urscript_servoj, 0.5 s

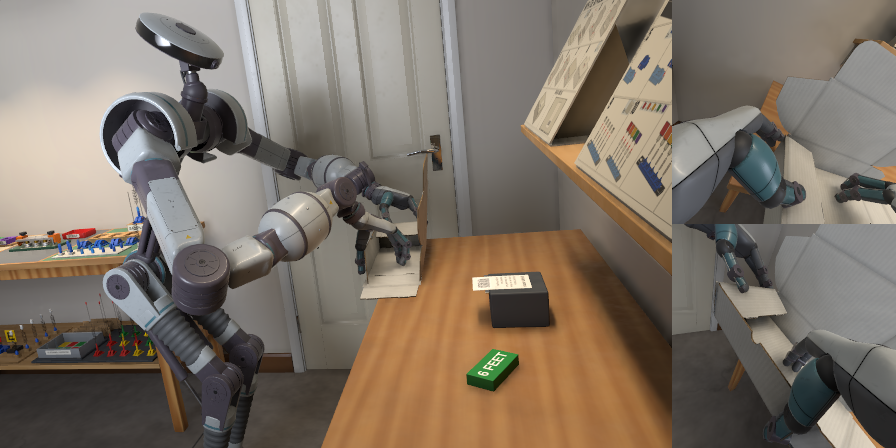R joints 64 41 -56 121 37 -71 34, 615 -39 22, -2 4 -100, 85 53 0, 99, tips 21 -2 153, 30 119 155, 7 116 153. L joints 48 64 -43 120 41 -31 98, 658 184 78, 17 -81 -56, -95 -29 14, 89, tips 30 -12 154, 29 -122 156, 6 -122 155. Torso joints 448. Base. Camera 872 -1488 495, -24 94 -23, 97 22 -13
servoj([1.1124, 0.7150, -0.9745, 2.1094, 0.6462, -1.2323, 0.5867]) # right
rq_move(43) # right
set_thumb([0.021, -0.002, 0.153]) # right
set_index([0.030, 0.119, 0.155]) # right
set_middle([0.007, 0.116, 0.153]) # right
servoj([0.8347, 1.1224, -0.7536, 2.0996, 0.7084, -0.5381, 1.7038]) # left
rq_move(64) # left
set_thumb([0.030, -0.012, 0.154]) # left
set_index([0.029, -0.122, 0.156]) # left
set_middle([0.006, -0.122, 0.155]) # left
set_torso([0.448])
set_base([0.000, 0.000, 0.0000])

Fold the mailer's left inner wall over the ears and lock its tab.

servoj([1.1180, 0.7034, -0.9840, 2.0744, 0.6826, -1.2512, 0.5772]) # right
set_thumb([0.022, -0.001, 0.153]) # right
set_middle([0.006, 0.117, 0.154]) # right
servoj([0.9444, 1.0964, -0.8082, 2.1622, 0.6547, -0.8505, 1.6461]) # left
rq_move(121) # left
set_thumb([0.022, -0.026, 0.152]) # left
set_index([0.030, -0.118, 0.156]) # left
set_middle([0.006, -0.118, 0.155]) # left
set_base([0.000, 0.000, 0.0003])
